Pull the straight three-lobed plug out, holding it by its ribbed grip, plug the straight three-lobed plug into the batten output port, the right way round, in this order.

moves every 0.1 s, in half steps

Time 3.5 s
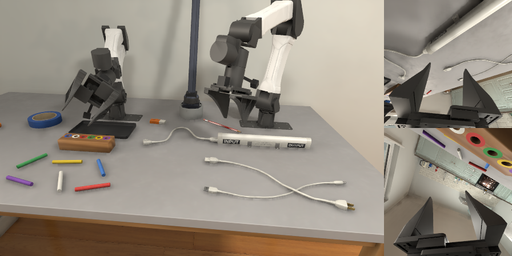C525 R420568406494521402578562508075 L535575423487597479560490420075

L455516516510554468500
L453518516513554470500
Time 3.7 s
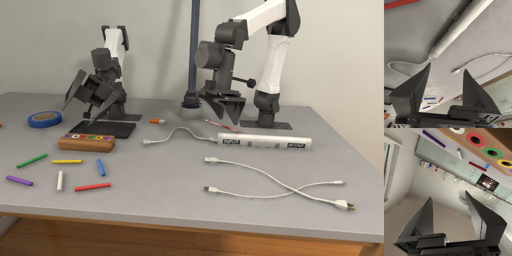C525 R420568406494521402578562508075 L530577425494599484543488410075

L453522518513556472500
L456524520516554475500
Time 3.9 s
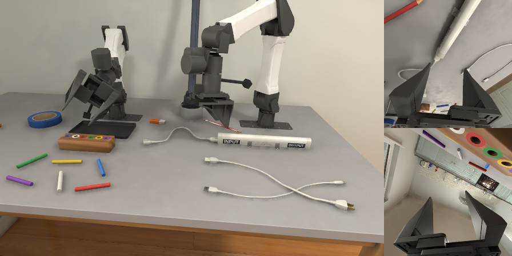C525 R420568406494521402578562508075 L526579427501599490524490403075

L460524523517548479500
L464522522516538483500
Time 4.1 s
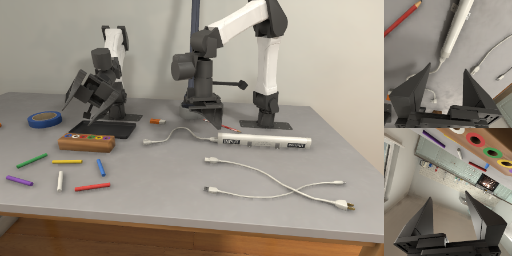C525 R420568406494521402578562508075 L522581429506600495509494401075

L470522518515532486500
L477520514513526488500
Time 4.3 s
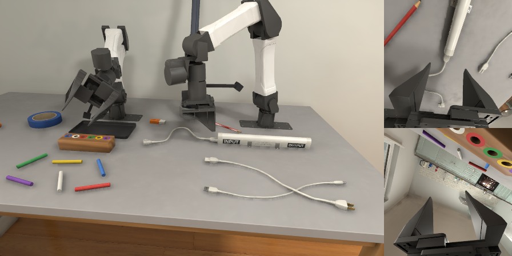C525 R420568406494521402578562508075 L520583431511599499498499400075

L482516511511520493500
L486510508507512496500
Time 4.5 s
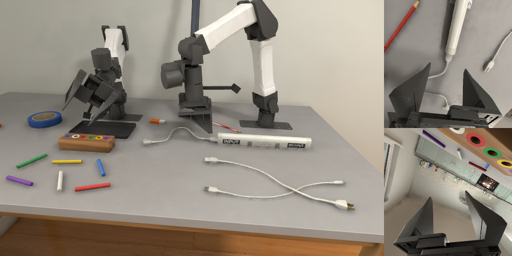C525 R420568406494521402578562508075 L519584432513599501493502400075

hold
hold
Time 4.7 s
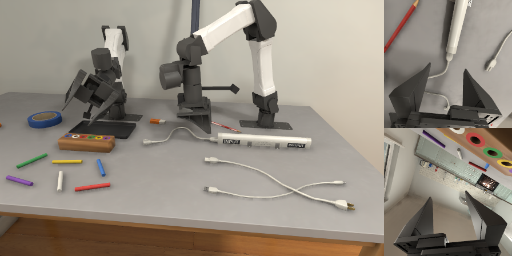C525 R420568406494521402578562508075 L518585432513599501492502400075

hold
L506514500502502501481
L514526498502502506473
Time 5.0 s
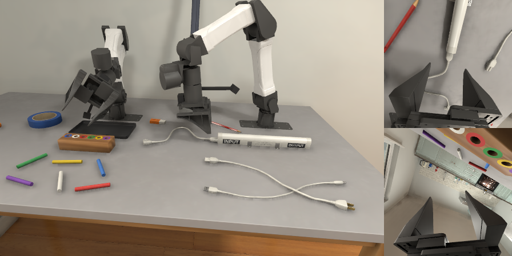C525 R420568406494521402578562508075 L518585432513599501492502400069

L519534501503502505500
L516532500503502505492
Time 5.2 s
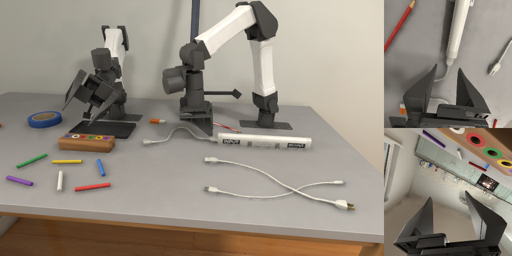C525 R420568406494521402578562508075 L520589432512599502491503400048

L512532499
L510530499502502499491
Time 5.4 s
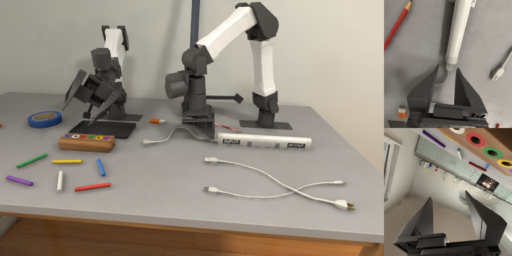C525 R420568406494521402578562508075 L521593432511599503491504401040

L506522500
L504518501
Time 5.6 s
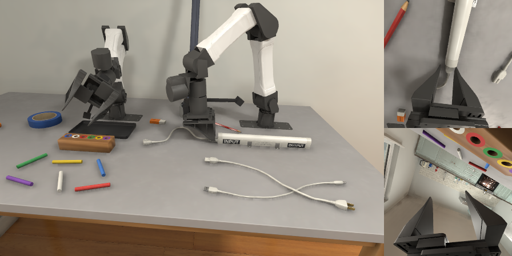C525 R420568406494521402578562508075 L522594432511599503490504401031

hold
hold
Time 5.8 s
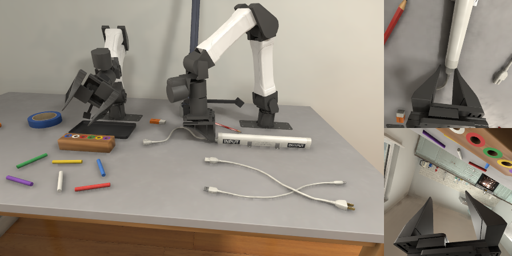C525 R420568406494521402578562508075 L522595432511599503490504401031

L504508501
L504508501502500499469
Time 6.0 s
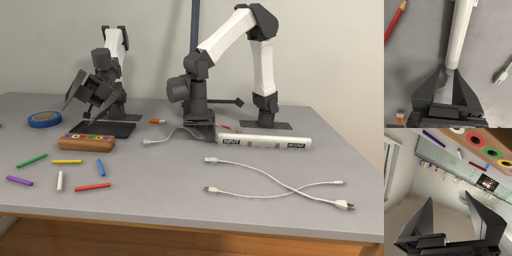C525 R420568406494521402578562508075 L522595432511599503490504401031

hold
hold
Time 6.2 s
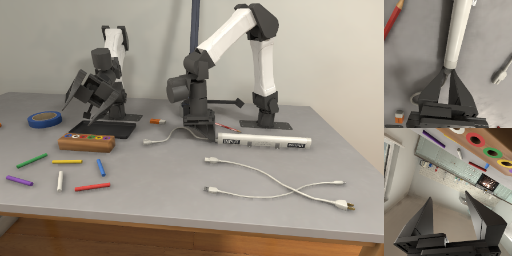C525 R420568406494521402578562508075 L522595431510599502490503401016

hold
hold
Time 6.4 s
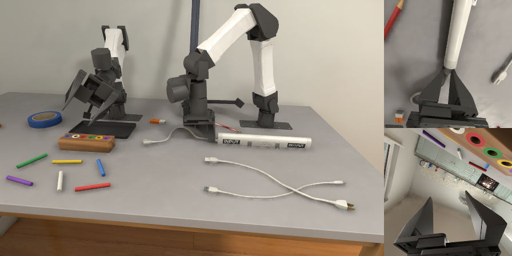C525 R420568406494521402578562508075 L522595431510599502490503401016

hold
L472504497499502513500
L442502490496502526500
L411498482494504541500
L379494478491506554500
L346488472489508569500
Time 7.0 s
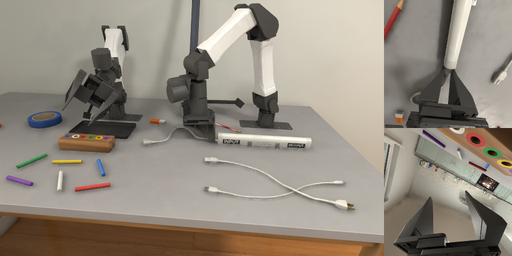C525 R420568406494521402578562508075 L520596432508600503490503401016

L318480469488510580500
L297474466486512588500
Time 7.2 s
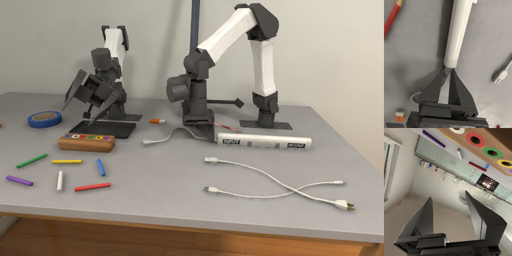C525 R420568406494521402578562508075 L519595432506600503490504401016

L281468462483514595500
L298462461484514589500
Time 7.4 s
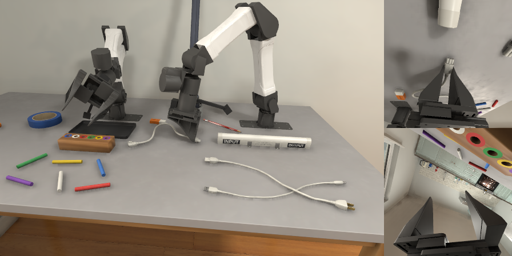C525 R420568406494521402578562508075 L499594429476597498486495401016

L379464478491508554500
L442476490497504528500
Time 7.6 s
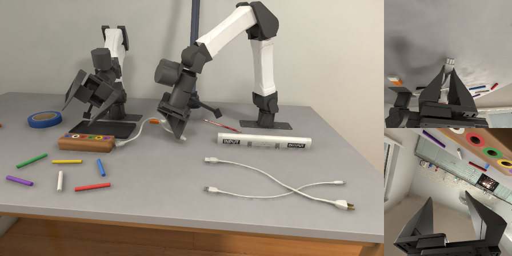C525 R420568406494521402578562508075 L490592427464593497486491401016

L472484497497504513500
hold
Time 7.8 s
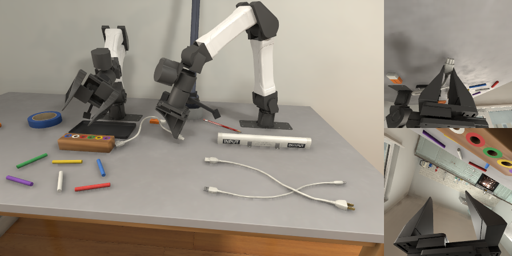C525 R420568406494521402578562508075 L490591427463593497485491401016

hold
L510480499497494505500
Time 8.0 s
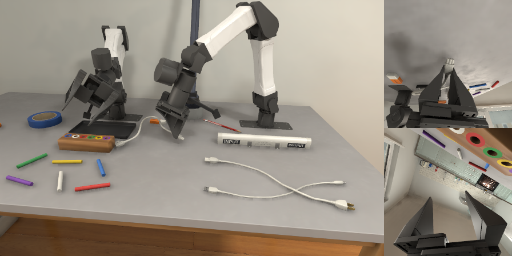C525 R420568406494521402578562508075 L490591427463593497485491402016

L533468500496488501500
L550448503497482503500
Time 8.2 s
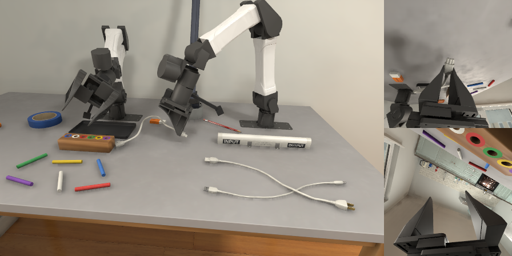C525 R420568406494521402578562508075 L494588427463593494490489401016

L559432503495476505500
L575414503496468507500
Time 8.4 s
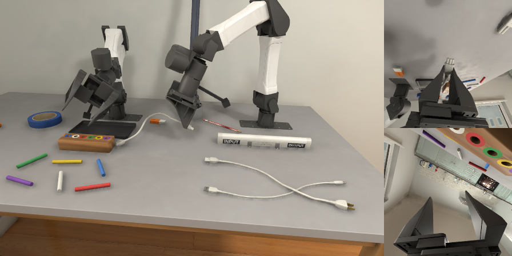C525 R420568406494521402578562508075 L499581427461592489499488401016

L590400506496462507500
L598394504496456509500
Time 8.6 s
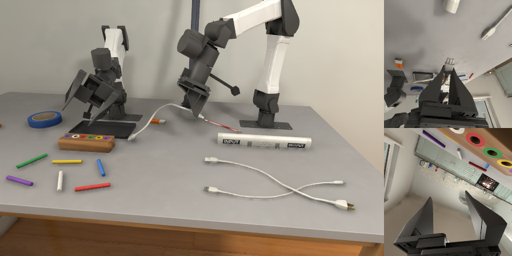C525 R420568406494521402578562508075 L508571427460590483512486402016

L601396501496450509500
L596416494501444510500
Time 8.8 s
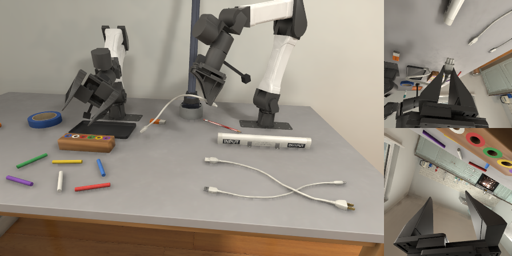C525 R420568406494521402578562508075 L518562427462589476529487405016

L588438488503438512500
L585456486507434513500
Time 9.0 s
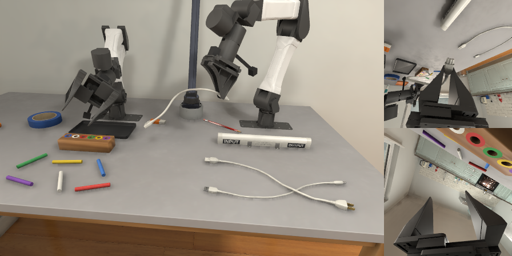C525 R420568406494521402578562508075 L525558427464589471545489411016

L579464488510436514500
L581466485510434514500
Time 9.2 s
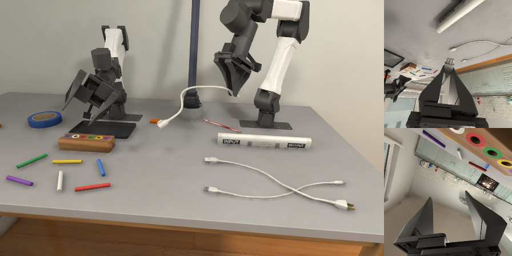C525 R420568406494521402578562508075 L535555425469589466568496427016

L581466485510436514500
L581468485508436514500
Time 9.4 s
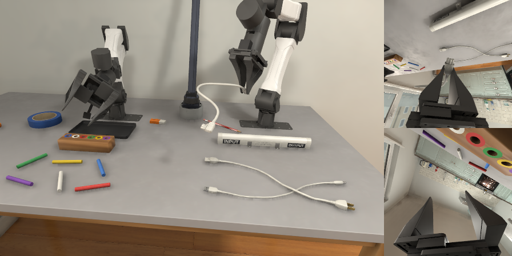C525 R420568406494521402578562508075 L541553424473589464579499439016

L579470486507436513500
L580474483511436512500
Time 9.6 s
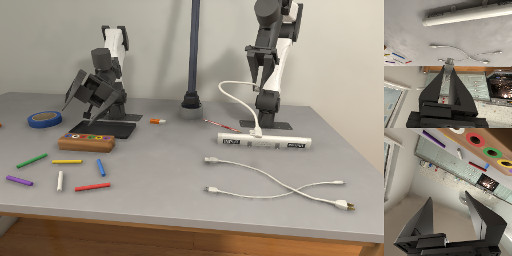C525 R420568406494521402578562508075 L552550422480590461593505463016

L580478483511436512500
L581482487507436513500
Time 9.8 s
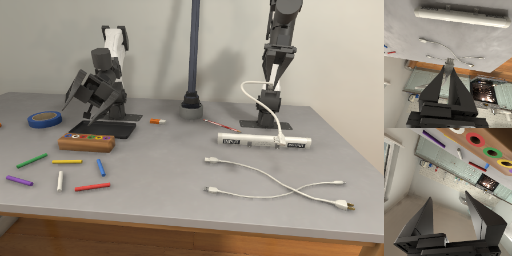C525 R420568406494521402578562508075 L560549420486591460599509485016

L581488495505436513500
L582500497507436513500
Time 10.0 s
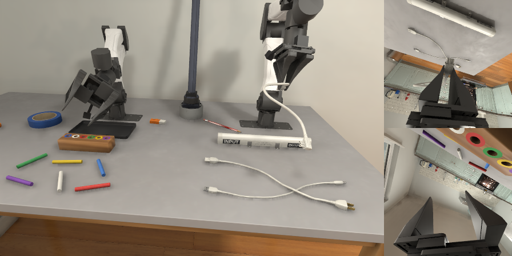C525 R420568406494521402578562508075 L568549420492591460599513508016

L582510499509436512500
L582510499507436513500
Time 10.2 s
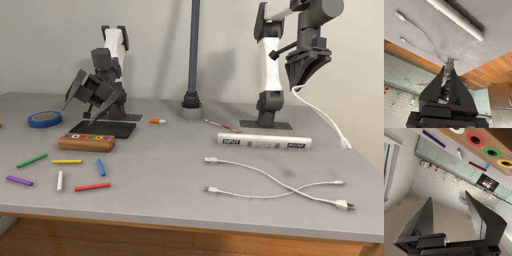C525 R420568406494521402578562508075 L577549419498592461594515530016

L586508498507436511500
L589510500507436511500
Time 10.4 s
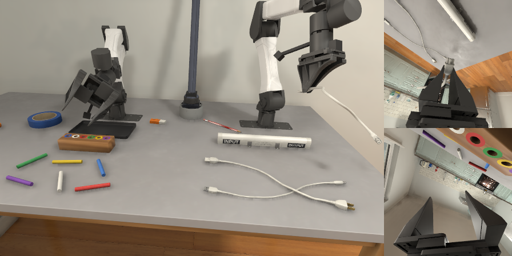C525 R420568406494521402578562508075 L586551419504593464584517551016

L593510499506434509500
L592506497504434509500
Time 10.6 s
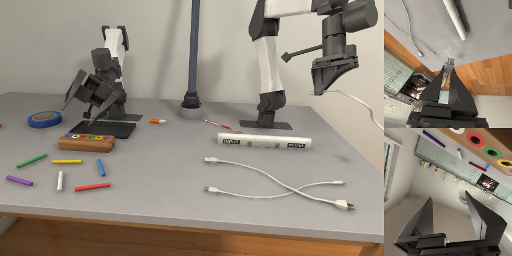C525 R420568406494521402578562508075 L595552420508595469570517570016

L590506495504436507500
L584524499507436511500
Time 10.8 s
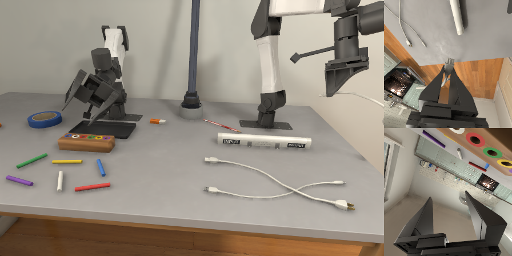C525 R420568406494521402578562508075 L603554420512596473552517584016

L575550503514440515500
L558588508522448521500
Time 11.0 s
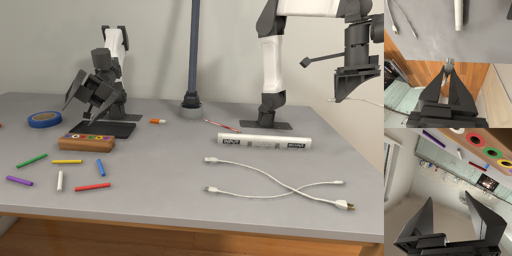C525 R420568406494521402578562508075 L610559420510598480533515593016

L536620513525458526500
L516628514524468527500
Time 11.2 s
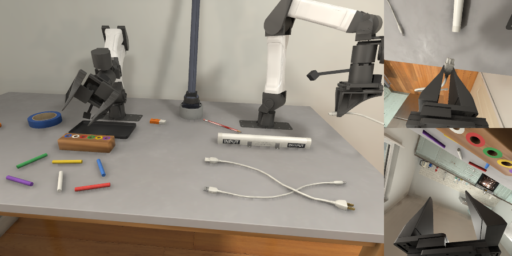C525 R420568406494521402578562508075 L613571422502599490520510598016

L507616511519476524500
L500594508513482517500
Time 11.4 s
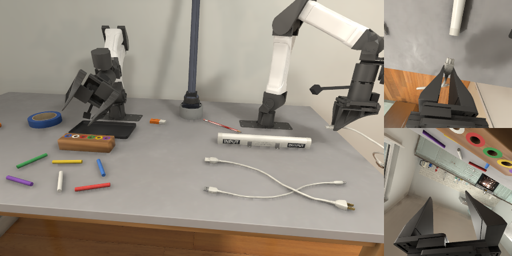C525 R420568406494521402578562508075 L613582422496600495512505599016

L495578505510488514500
L493562504507492511500
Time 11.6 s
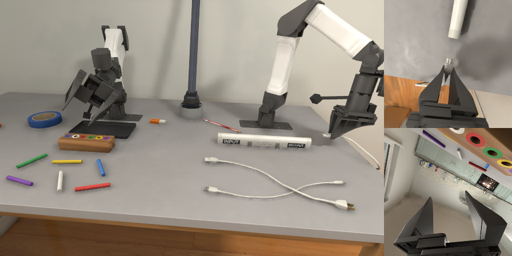C525 R420568406494521402578562508075 L613589423492600498509503600016

L495548503
L497528503501496504500
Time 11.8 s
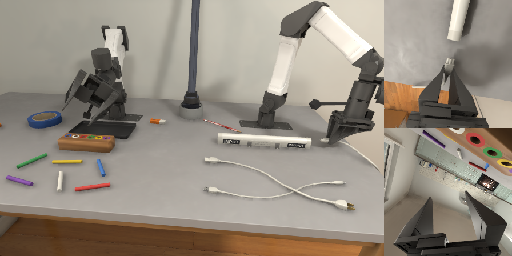C525 R420568406494521402578562508075 L612593423491600499508502600016

hold
L498506499
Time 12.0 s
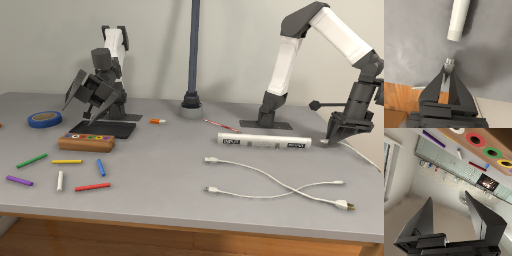C525 R420568406494521402578562508075 L612593423491600499508502600016

hold
hold
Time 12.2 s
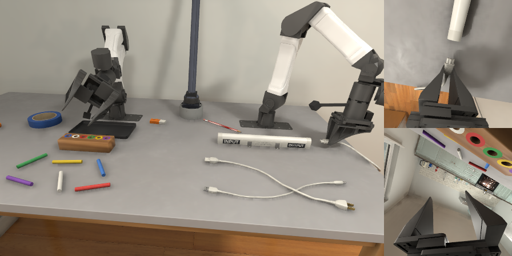C525 R420568406494521402578562508075 L612593423491600499507502600016

hold
hold
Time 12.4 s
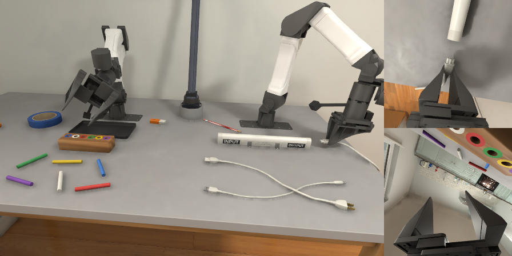C525 R420568406494521402578562508075 L612593423491600499507502600016

hold
hold
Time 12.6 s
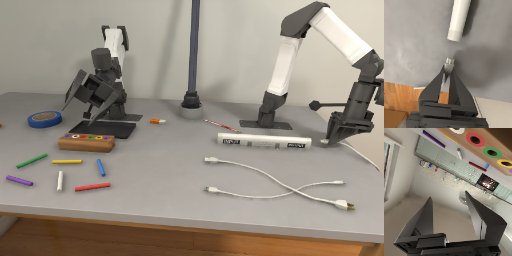C525 R420568406494521402578562508075 L612593423491600499507502600016

hold
hold
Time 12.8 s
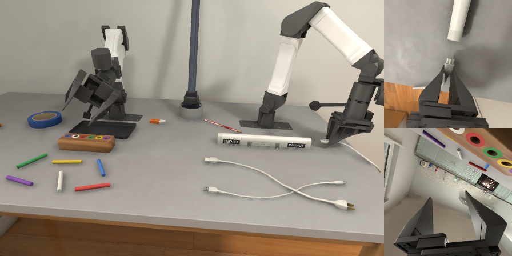C525 R420568406494521402578562508075 L612593423491600499507502600016

hold
L490504501502500499500
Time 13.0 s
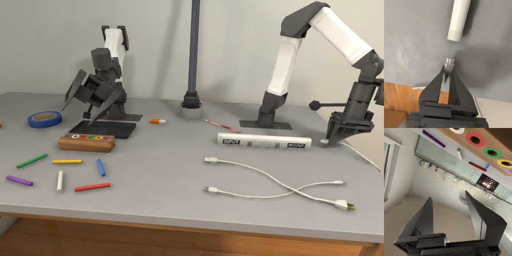C525 R420568406494521402578562508075 L612593423491600499507502600016

L484502500503500495500
L479502499505500495500
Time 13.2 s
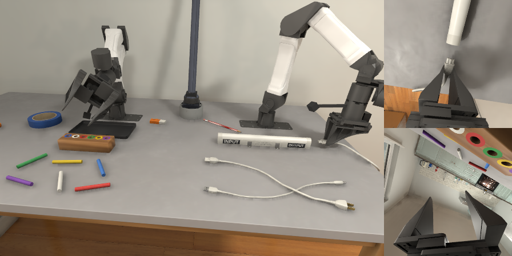C525 R420568406494521402578562508075 L610594424491600501508500600016

L477500498503500495500
L477500498503500495500
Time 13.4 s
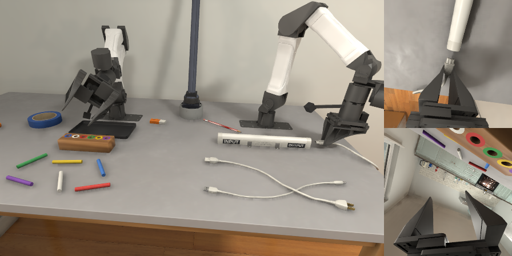C525 R420568406494521402578562508075 L608594423492600502508498600016

L475502500503500495500
L480502501503500497500
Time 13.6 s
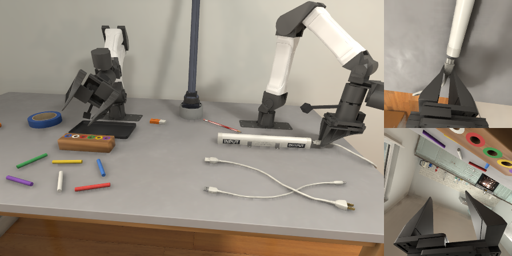C525 R420568406494521402578562508075 L606594423494600503508497600016

L482502503
L481500507502500501500
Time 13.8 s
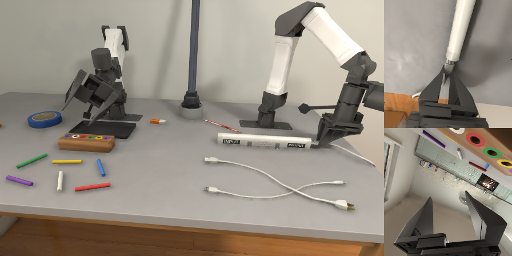C525 R420568406494521402578562508075 L604594423493600504508496600016

L478500510503500505500
L480504511504500507500
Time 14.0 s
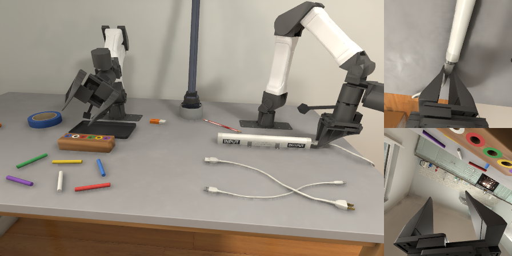C525 R420568406494521402578562508075 L604594423493600504508496600016

L481508513506500509500
hold
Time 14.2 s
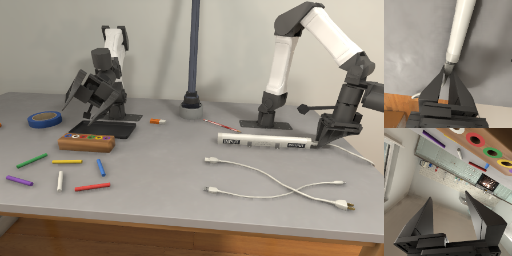C525 R420568406494521402578562508075 L604595423493600504507496600016

hold
hold
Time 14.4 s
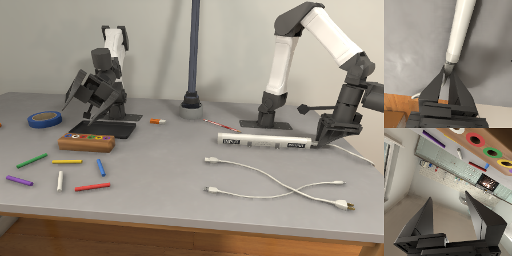C525 R420568406494521402578562508075 L604595423493600504507496600016

hold
hold
L480502511505500511500
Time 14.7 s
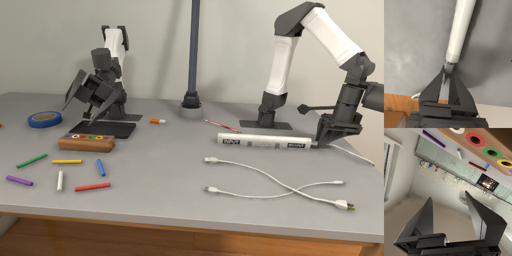C525 R420568406494521402578562508075 L604595423493600504507496600016

L482498509504500514500
L483498505
